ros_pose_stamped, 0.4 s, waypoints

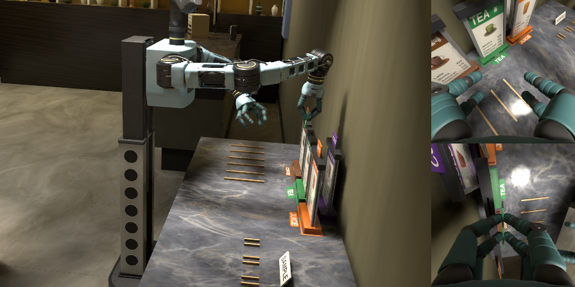R 584 -109 320, -9 7 -99, -99 8 10, 0, tips 18 -7 130, 19 7 130, -19 7 131, -19 -7 131. L 394 -2 240, 52 -48 -71, -68 -73 0, 63, tips 18 40 124, 19 -40 124, -19 -40 123, -19 40 124. Base. Camera 374 -1791 782, -8 94 -34, 99 10 5
right_pose: {position: {x: 0.5841, y: -0.1086, z: 0.3203}, orientation: {x: 0.677, y: -0.734, z: -0.057, w: 0.011}}
right_gripper: {position: 0.0000}
right_thumb: {thumb_x: 0.0183, thumb_y: -0.0070, thumb_z: 0.1305}
right_index: {index_x: 0.0186, index_y: 0.0066, index_z: 0.1303}
right_middle: {middle_x: -0.0186, middle_y: 0.0067, middle_z: 0.1310}
right_ring: {ring_x: -0.0186, ring_y: -0.0068, ring_z: 0.1311}
left_pose: {position: {x: 0.3941, y: -0.0021, z: 0.2402}, orientation: {x: 0.859, y: -0.339, z: 0.357, w: 0.140}}
left_gripper: {position: 0.0633}
left_thumb: {thumb_x: 0.0181, thumb_y: 0.0396, thumb_z: 0.1236}
left_index: {index_x: 0.0186, index_y: -0.0399, index_z: 0.1237}
left_middle: {middle_x: -0.0186, middle_y: -0.0404, middle_z: 0.1234}
left_ring: {ring_x: -0.0186, ring_y: 0.0397, ring_z: 0.1236}
base: {forward: 0.0000, left: 0.0000, turn_left: 0.000}

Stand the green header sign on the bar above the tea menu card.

right_pose: {position: {x: 0.6044, y: -0.1193, z: 0.3187}, orientation: {x: 0.704, y: -0.710, z: -0.001, w: 0.000}}
right_thumb: {thumb_x: 0.0179, thumb_y: 0.0042, thumb_z: 0.1253}
right_index: {index_x: 0.0186, index_y: -0.0106, index_z: 0.1208}
right_middle: {middle_x: -0.0186, middle_y: -0.0131, middle_z: 0.1202}
right_ring: {ring_x: -0.0186, ring_y: 0.0130, ring_z: 0.1203}
left_pose: {position: {x: 0.3940, y: -0.0023, z: 0.2402}, orientation: {x: 0.859, y: -0.339, z: 0.357, w: 0.140}}
left_gripper: {position: 0.0627}
left_thumb: {thumb_x: 0.0181, thumb_y: 0.0395, thumb_z: 0.1240}
left_index: {index_x: 0.0186, index_y: -0.0397, index_z: 0.1240}
left_middle: {middle_x: -0.0186, middle_y: -0.0405, middle_z: 0.1233}
left_ring: {ring_x: -0.0186, ring_y: 0.0395, ring_z: 0.1240}
base: {forward: 0.0000, left: -0.0001, turn_left: 0.000}
